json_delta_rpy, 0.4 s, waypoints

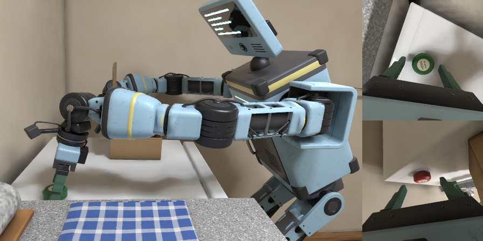R 745 -139 901, 38 67 -64, -87 50 0, 85. L 748 293 879, 27 4 -96, 18 -98 1, 85. Base. Camera 576 923 1225, -18 -95 -25, -98 16 9

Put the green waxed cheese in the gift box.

{"right": {"position": {"x": -0.1, "y": -0.1, "z": 0.3}}, "left": {"position": {"x": 2.0, "y": 0.2, "z": -9.0}, "rotation": {"roll": 0.1, "pitch": -0.1, "yaw": 0.0}}}
